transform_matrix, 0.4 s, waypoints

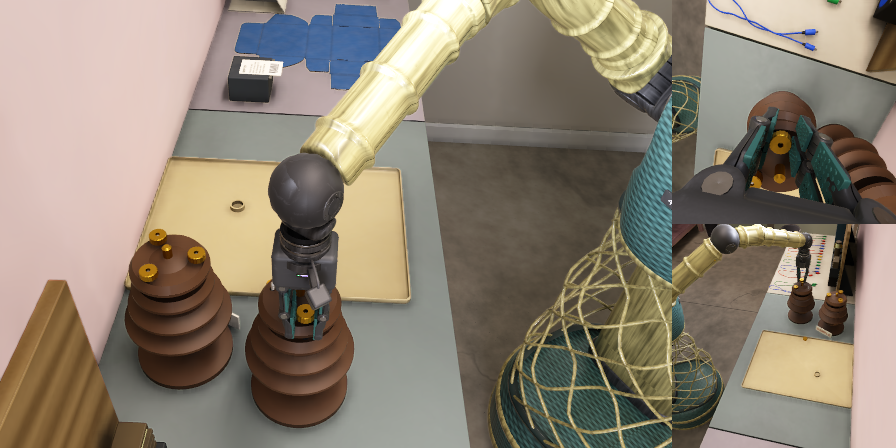R 928 -62 1063, 0 1 -100, 85 -53 -1, 26. Base. Camera 1189 421 1765, -38 -62 -69, -87 49 5
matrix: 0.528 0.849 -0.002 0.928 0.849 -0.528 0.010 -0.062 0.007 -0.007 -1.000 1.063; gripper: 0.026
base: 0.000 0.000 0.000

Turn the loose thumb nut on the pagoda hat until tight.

matrix: 0.999 0.055 0.001 0.936 0.055 -0.999 -0.002 -0.074 0.001 0.002 -1.000 1.063; gripper: 0.020
